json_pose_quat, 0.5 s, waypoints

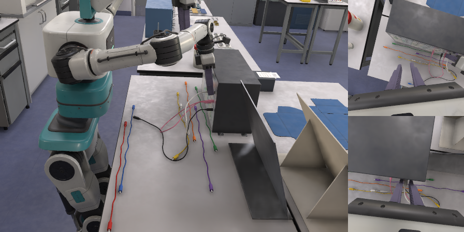R 543 -8 1036, 21 0 -98, 0 -100 0, 21. L 442 239 1203, 13 6 -99, 42 -91 0, 30. Base. Camera 323 -1235 1593, 6 87 -48, 100 -3 5
{"right": {"position": [0.543, -0.008, 1.036], "rotation": [0.001, 0.995, -0.001, 0.104], "gripper": 0.021}, "left": {"position": [0.442, 0.239, 1.203], "rotation": [0.014, -0.974, -0.215, -0.070], "gripper": 0.030}, "base": [0.000, 0.000, 0.000]}

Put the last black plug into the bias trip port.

{"right": {"position": [0.514, -0.020, 1.064], "rotation": [0.003, 0.995, -0.019, 0.103]}, "left": {"position": [0.441, 0.233, 1.191], "rotation": [0.016, -0.968, -0.240, -0.069], "gripper": 0.022}}
